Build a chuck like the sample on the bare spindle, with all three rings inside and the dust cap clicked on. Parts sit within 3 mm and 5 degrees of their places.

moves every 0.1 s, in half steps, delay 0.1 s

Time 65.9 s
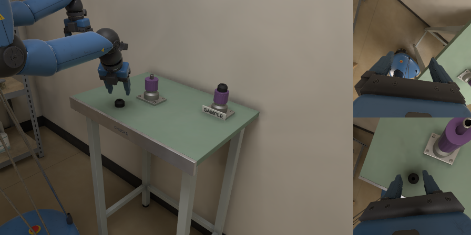C529 R457605480505589546599500490054e417544383 L404588549507600504596494474094e360543479

hold
R500520500
R500540500
R498544499
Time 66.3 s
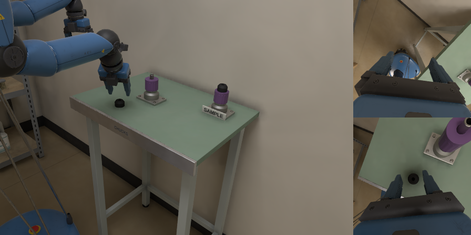C529 R457607480505589546599500490054e417544383 L404588549507600504596494474094e360543479

R498536499500500500484
R500524500
R500512500
hold
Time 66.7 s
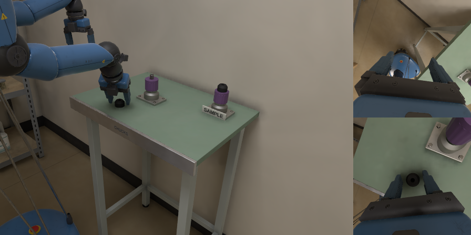C529 R456614480505589546599500490054e417544385 L404588549507600504596494474094e360543479

hold
R501500498500500500460
R501500498500500500462
hold
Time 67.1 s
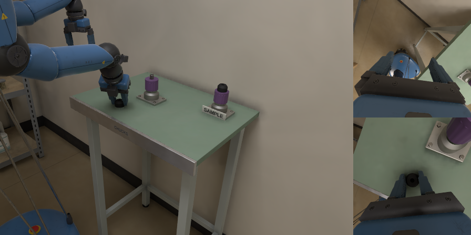C529 R457615480505589546599500490032e418544385 L404588549507600504596494474094e360543479

hold
R500496500
R503482502
R508462506
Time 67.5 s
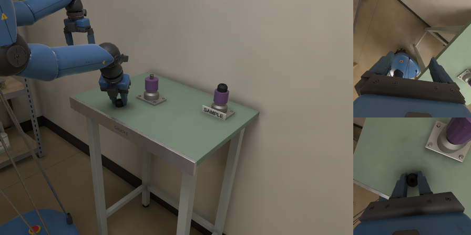C529 R457614480505589546599500490029e417544384 L404588549507600504596494474094e360543479

R521440512500502500500
R536426522500506500500
R547422530500506500500
R556424534500506500500
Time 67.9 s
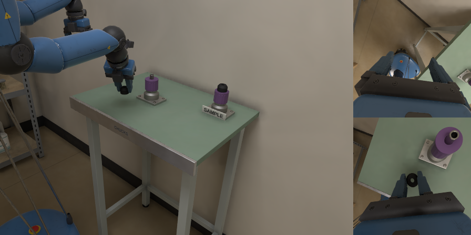C529 R463601484506589546599500487029e419544387 L404588549507600504596494474094e360543479

R565430540500506500500
R569438541499506502500
R569454541497506500500
R564470537
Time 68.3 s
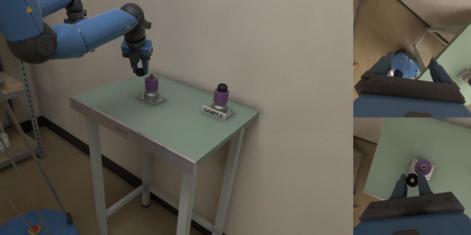C529 R477586492507589545598501483029e427541398 L404588549507600504596494474094e360543479

R543494525501502498500
R521514512
R505518503
R500510500
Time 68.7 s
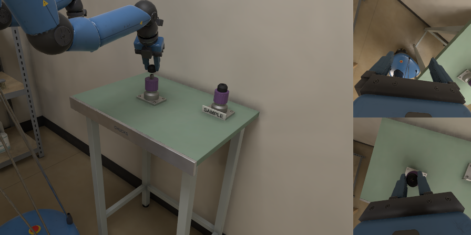C529 R485586497509589545598500481029e434538406 L404588549507600504596494474094e360543479

R498504499
R498502499
hold
hold
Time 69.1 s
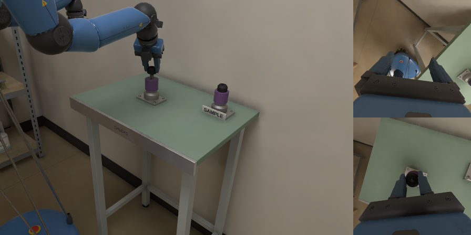C529 R485587497509589545598500481032e434538405 L404588549507600504596494474094e360543479

hold
R501500498
R500502500
R500506500
R500508500
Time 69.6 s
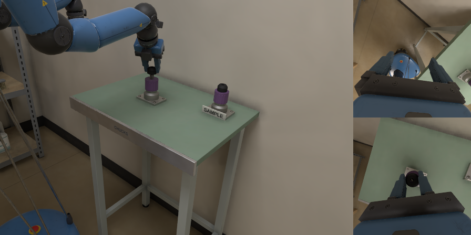C529 R485588497509589545598500481033e434538405 L404588549507600504596494474094e360543479

R500510500
R500510500
R498510499
R498514499
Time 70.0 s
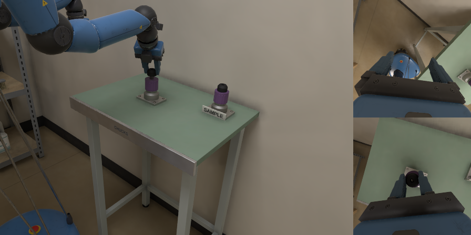C529 R485589497509589545598500481034e434538406 L404588549507600504596494474094e360543479

R500520500
R500516500
R500510500
R498510499
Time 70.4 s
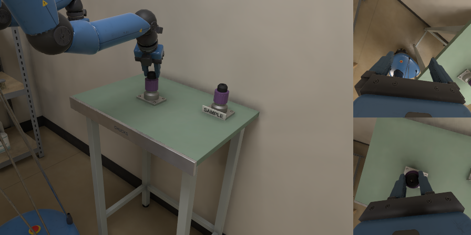C529 R485592497509589545598500481034e434538405 L404588549507600504596494474094e360543479

R500514500
R500518500
R500522500
R500526500
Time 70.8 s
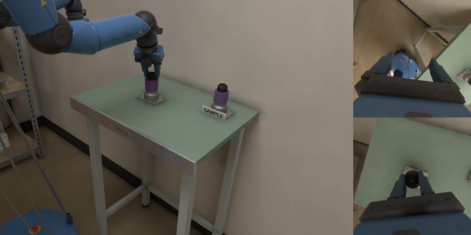C529 R485593497509588546598500481034e434537406 L403588549507600504596494474094e360543479

R500532500
R500502503
hold
hold
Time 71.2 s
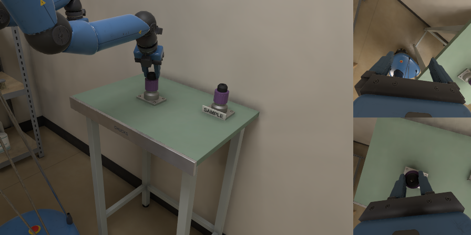C529 R485593497509588546598500481034e434538406 L403588549507600504596494474094e360543479

R500502503500500500500
hold
hold
R499496502
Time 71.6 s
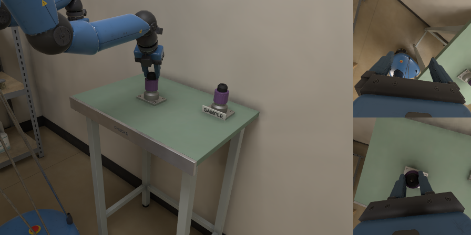C529 R485593497509589545598500481034e434538406 L404588549507600504596494474094e360543479

R499492502
hold
hold
hold
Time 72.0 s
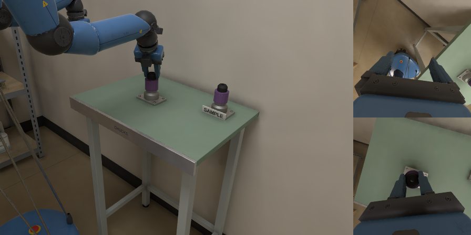C529 R485593497509589545598500481034e433538405 L404588549507600504596495474094e360543479

R498498499
hold
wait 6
R498498499500500500528
hold
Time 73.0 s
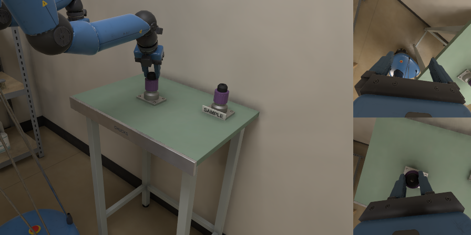C529 R485593497509589545598500481034e433538405 L404588549507600504596494474094e360543479

hold
hold
hold
hold
